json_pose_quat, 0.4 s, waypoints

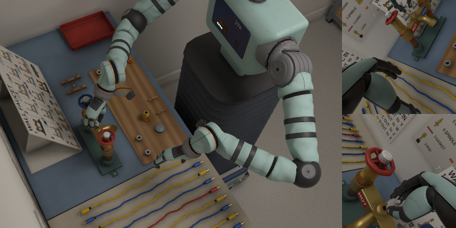R 565 9 173, 0 0 -100, 94 35 0, 12, tips 13 26 104, 21 50 106, 5 51 105. L 412 239 153, 0 0 -100, -94 33 0, 71, tips 13 2 105, 20 -81 105, 5 -81 105. Base. Camera 813 695 1458, -32 -40 -86, -86 50 9
{"right": {"position": [0.565, 0.009, 0.173], "rotation": [0.000, -0.572, -0.820, 0.000], "gripper": 0.012, "thumb": [0.013, 0.026, 0.104], "index": [0.021, 0.050, 0.106], "middle": [0.005, 0.051, 0.105]}, "left": {"position": [0.412, 0.239, 0.153], "rotation": [0.003, 0.577, -0.817, 0.000], "gripper": 0.071, "thumb": [0.013, 0.002, 0.105], "index": [0.020, -0.081, 0.105], "middle": [0.005, -0.081, 0.105]}, "base": [0.000, 0.000, 0.000]}

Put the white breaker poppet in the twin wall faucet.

{"right": {"position": [0.563, 0.008, 0.163], "gripper": 0.000, "thumb": [0.014, 0.035, 0.102], "index": [0.019, 0.044, 0.103], "middle": [0.005, 0.046, 0.103]}, "left": {"rotation": [0.002, 0.577, -0.817, 0.000]}}
